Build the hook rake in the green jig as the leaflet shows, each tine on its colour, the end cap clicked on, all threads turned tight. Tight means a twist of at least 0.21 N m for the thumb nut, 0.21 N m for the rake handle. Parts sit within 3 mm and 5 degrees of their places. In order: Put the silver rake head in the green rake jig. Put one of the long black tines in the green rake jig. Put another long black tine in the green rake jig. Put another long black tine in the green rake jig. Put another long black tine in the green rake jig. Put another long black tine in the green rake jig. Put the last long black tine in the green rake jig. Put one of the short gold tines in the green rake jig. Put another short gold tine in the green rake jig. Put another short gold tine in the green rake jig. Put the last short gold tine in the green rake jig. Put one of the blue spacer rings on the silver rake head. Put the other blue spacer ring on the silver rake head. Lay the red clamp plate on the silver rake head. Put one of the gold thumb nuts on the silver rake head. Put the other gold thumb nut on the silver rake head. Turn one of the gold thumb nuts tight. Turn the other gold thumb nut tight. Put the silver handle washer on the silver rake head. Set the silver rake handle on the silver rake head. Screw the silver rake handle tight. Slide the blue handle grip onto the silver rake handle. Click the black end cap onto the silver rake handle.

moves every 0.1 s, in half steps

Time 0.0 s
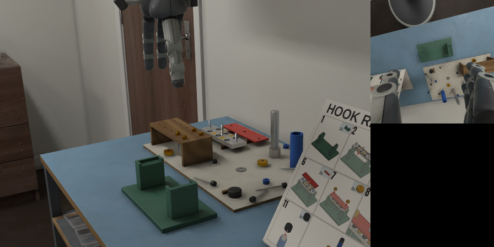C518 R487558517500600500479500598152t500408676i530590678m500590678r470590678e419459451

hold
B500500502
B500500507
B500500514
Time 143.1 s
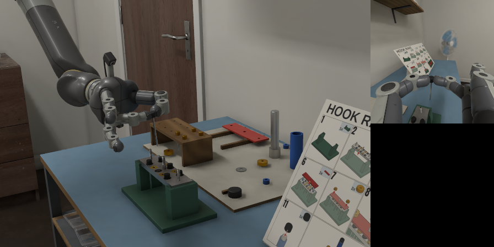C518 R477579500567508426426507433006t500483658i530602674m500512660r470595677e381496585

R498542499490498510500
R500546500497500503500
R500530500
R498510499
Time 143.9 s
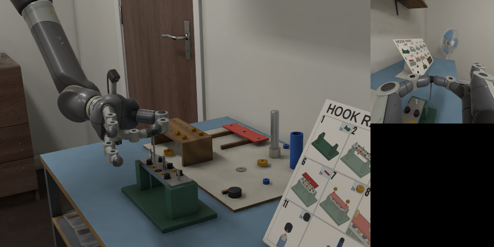C518 R477588500567507426426500433006t500483658i530602674m500512660r470595677e384504589

R498512550
R499512546
R500516541
R500518538
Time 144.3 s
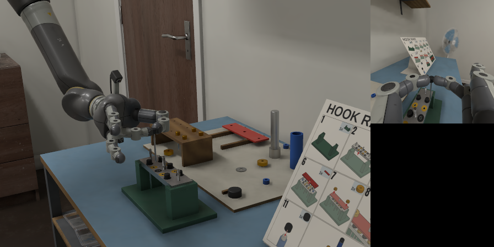C518 R477591512567507426426499432006t500483658i530602674m500512660r470595677e381504589

R499518536499500502500
R499520530
R499524520
R501524511
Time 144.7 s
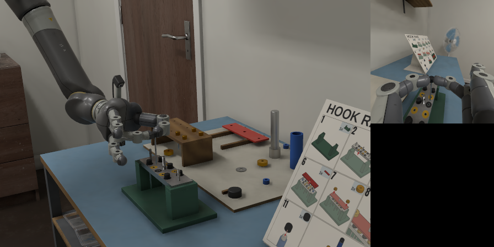C518 R477595518567507426426499432006t500483658i530602674m500512660r470595677e381508591

R502518504
R504512498
R504510495
R504510495
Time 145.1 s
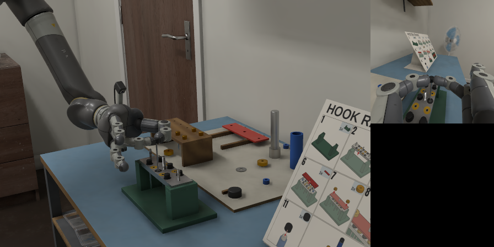C518 R477599519567507426426499432006t500483658i530602674m500512660r470595677e383511592

R503506497
R501504498
hold
hold
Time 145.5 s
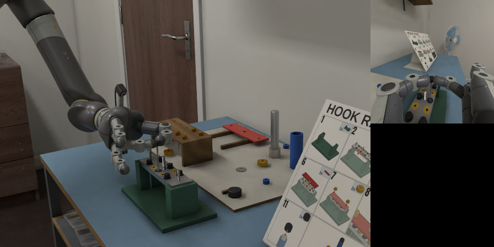C518 R477600518567507426426499432006t500483658i530602674m500512660r470595677e383512592

hold
R499504502506500505500
R499508502513500513500
R498508499517500517500
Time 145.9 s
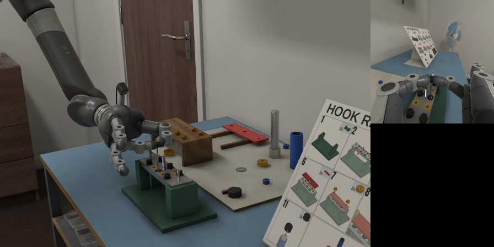C518 R477602518567516427426498432006t500483658i530602674m500512660r470595677e384507590

R498506499519500518500
R500502500519500518500
R500502500519500518500
R500502500522500518500t500505497m500494498
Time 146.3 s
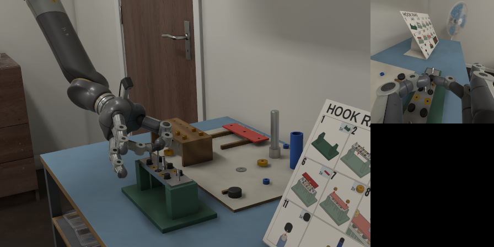C518 R477603518563535431427498432005t500483658i530602674m500512660r470595677e388494583

R500502500522500518500
R501502498519500518500
R501502498519500518500
R500502500520502519500
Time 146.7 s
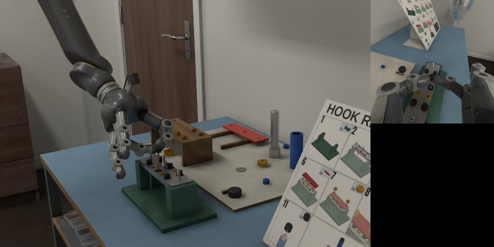C518 R477604518557553437427499432005t500484657i530602674m500512661r470595677e392481572

R501504498520502519500
R501504498520500519500
R501502498519500518500
R501502498520500516500
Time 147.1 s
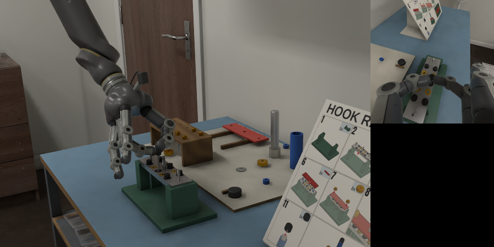C518 R477605518549567445427498432005t500484657i530602674m500512661r470595677e397471559

R501504498520500516500t500505498m500493496
R501506498516500516500
R502510501511500512500
R500508500508500506500
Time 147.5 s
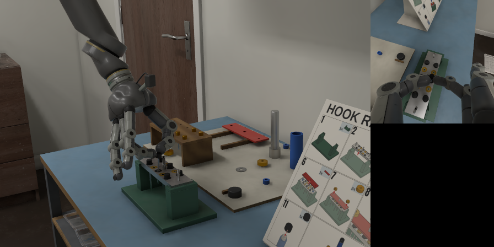C518 R477607519542578453427499432005t500484658i530602674m500512661r470595677e401466549

hold
hold
hold
Rt500503498i500505497m500494497
Rt500501499i500502499m500498499
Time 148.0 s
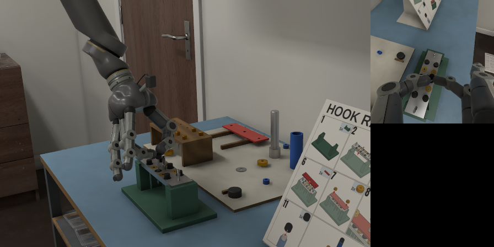C518 R477607519541579455427499432005t500484658i530602674m500512661r470595677e401466548

Rt500499500i500501500m500501500
Rt500498500i500499500m500503500
Rt500496500m500504500
Rt500495500i500498501m500505500
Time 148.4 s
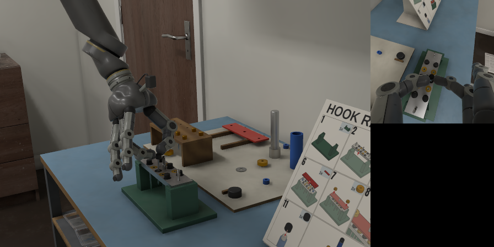C518 R477607519541579455427499432009t500482658i530601674m500514661r470595677e401466548

Rt500495500i500510494m500507500r500515492
Ri500516489m500505499r500522487
Ri500517488r500522486
R500500503i500513490r500514490
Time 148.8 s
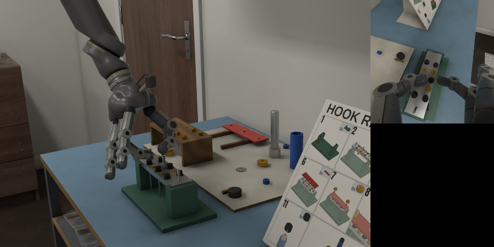C518 R477607519541579455427499432019t500478658i530614666m500520660r470613666e401466548

R500496503i500510492r500510492
R500478500r500507494
R500462500i500504497
R502466510507506501500
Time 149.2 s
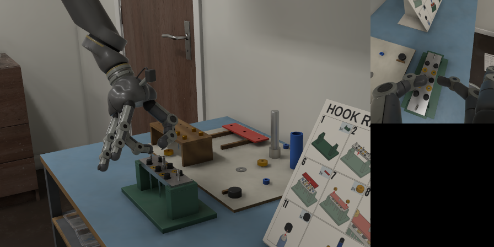C518 R477603519541579455427499432020t500477658i530624658m500520660r470623658e399463544

R507480524514512501500
R516494550520520504500i500501499
R522504575529526506500
R525510590533528507500
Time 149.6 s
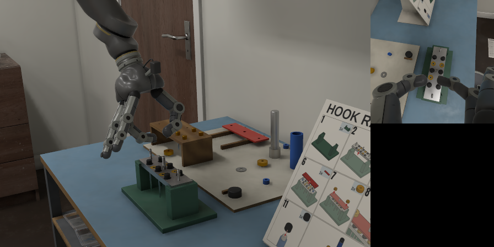C518 R480601530533587462418507444020t500477658i530623658m500520660r470624657e402461538

R525514596532530508500i500502498
R524516597531530510500
R525518596531530513500
R525520596531532513500
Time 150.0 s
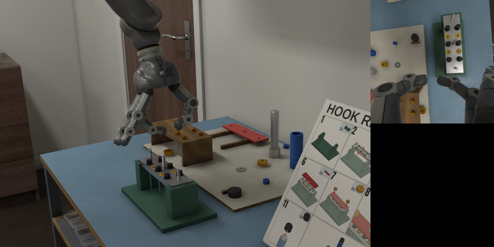C518 R485604551520595477406512467020t500477658i530623659m500520660r470624657e411465537

R526522594528532513500i500503497
R525524593527532514500
R523526586526532516500
R516524562523528513500e542536503
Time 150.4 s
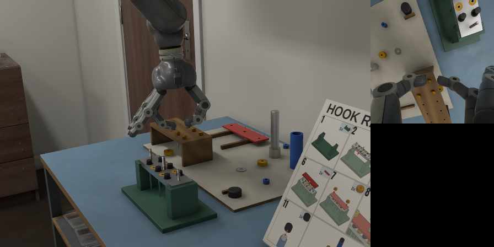C518 R490609572506600493400505494020t500477658i530622659m500520660r470624657e423474539

R511520537517520511500
R504510517509510505500
hold
R500500500503500500500
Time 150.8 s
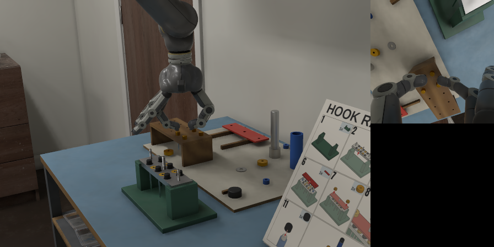C518 R491612577501600499400501503020t500477658i530622659m500520660r470624657e427478539

hold
hold
R498518499
R497536497
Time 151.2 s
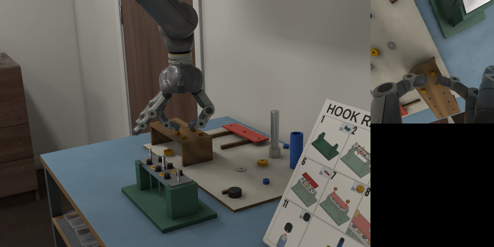C518 R491613577500600500400500503020t500477658i530622659m500520660r470624657e428478539

R498536499
R500524500
R500510500500500500500
hold
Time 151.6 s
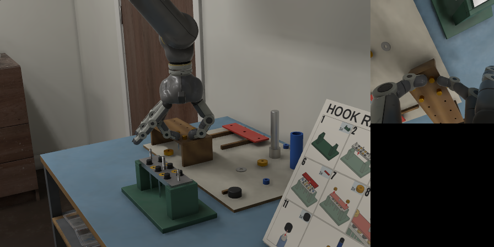C518 R491619577500600500400500503020t500477658i530622659m500520660r470624657e430481540

hold
Rt500504500i500502498m500496500
Rt500505500
Rm500496500
Rt500504501m500496501
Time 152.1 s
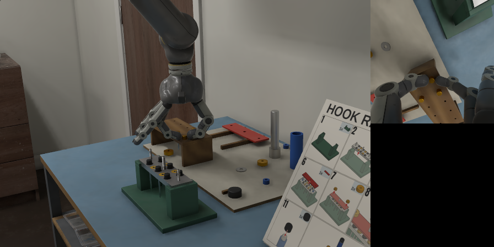C518 R491619577500600500400500503013t500481657i530621660m500517659r470624657e430481540

Rm500496501
Rt500503501m500496501
R500504500t500499499m500499499
Rt500500498i500499500m500497497r500494505
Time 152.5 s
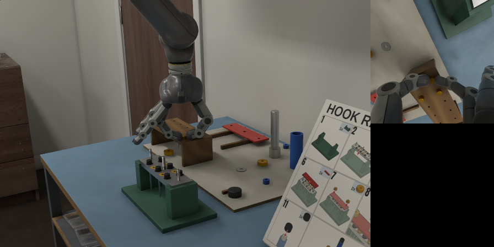C518 R491619577500600500400500503009t500482658i530621660m500515660r470624657e430481539

Ri500497503m500497498r500493506
Rt500502499i500496503m500496499r500492506
Ri500497502r500492506
Rr500492506
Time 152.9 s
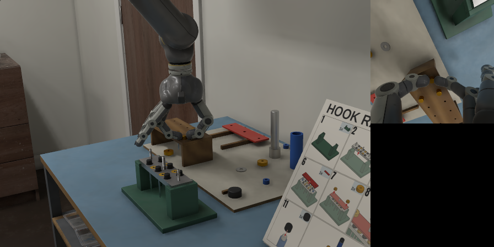C518 R491619577500600500400500503009t500482657i530616665m500514659r470615665e430481540

R500502500i500495504r500492505
R500498500i500494504r500492505
R500480500
R500456500i500499500
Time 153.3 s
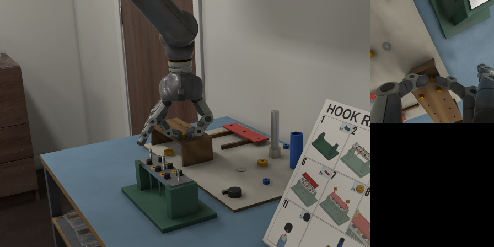C518 R491616577500600500400500503008t500482657i530609669m500514660r470606670e429480539

R500442500t500502500i500498501
R500442500m500498499r500501499
R501454496i500499501m500499500r500503498
R500466487t500501500m500499500
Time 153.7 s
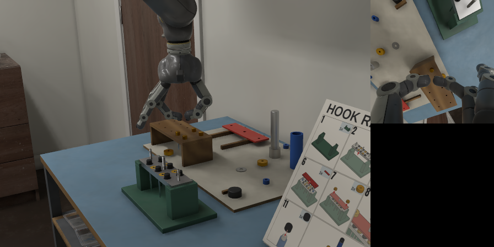C518 R491605576500600500400500503004t500484657i530609669m500511659r470607669e425474536

R499478476t500504501i500516488m500497501r500518487
Rm500497501
R502500494t500504501m500496501
Rt500505500
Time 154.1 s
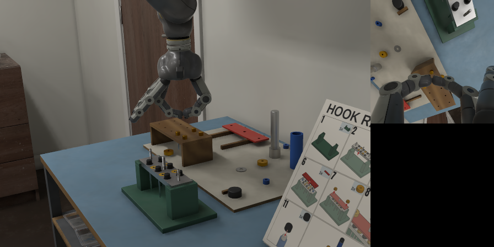C518 R491603573500600500400500503000t500487658i530623659m500509660r470623658e424472534

R500504503t500494500m500508500
R498518509t500490500m500512500
R500536516
R500544518t500493500
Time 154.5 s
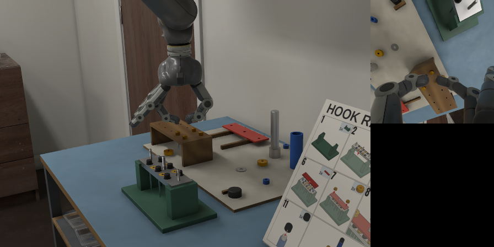C518 R491608576500600500400500503016t500480658i530624657m500519660r470624657e425475536

R501540514
R499522507500500500500
hold
R500498500
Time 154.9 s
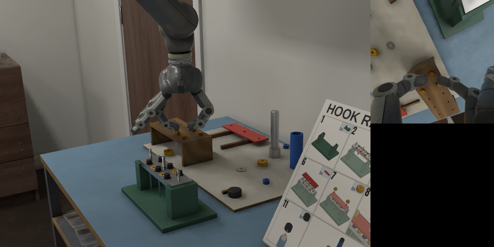C518 R491612577500600500400500503019t500478658i530624657m500520661r470624657e428478538

hold
R500504500
R500520500
R500532500
